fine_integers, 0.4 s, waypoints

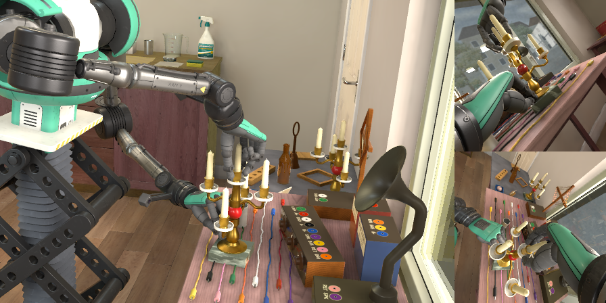R 479 -113 273, 0 -1 -100, 47 88 0, 26, tips 15 26 124, 24 68 125, 7 67 125, -10 41 65, -21 40 59. L 452 -79 102, 63 -44 -64, -53 36 -77, 0, tips 13 -46 122, 23 -48 125, 5 -51 126, -10 -43 56, -22 -41 51. Base. Camera 657 -1238 703, -17 93 -32, 98 20 6
47930,-11276,27332,7572,30430,-68,2640,1472,2585,12429,2423,6751,12497,661,6699,12545,-1001,4084,6517,-2128,3969,5882,45161,-7919,10222,-11842,22421,-10534,0,1349,-4605,12214,2302,-4788,12480,498,-5053,12554,-1018,-4293,5601,-2205,-4149,5079,0,0,0

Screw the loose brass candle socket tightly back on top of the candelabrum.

48052,-11347,27282,-4653,31047,-126,2706,1458,2598,12428,2426,6758,12496,658,6705,12542,-1001,3981,6589,-2114,3921,5935,45206,-7903,10075,-11857,22431,-10516,0,1668,-5465,11867,2166,-4371,12260,507,-4454,12201,-1029,-4302,5575,-2169,-4152,5079,3,-23,0
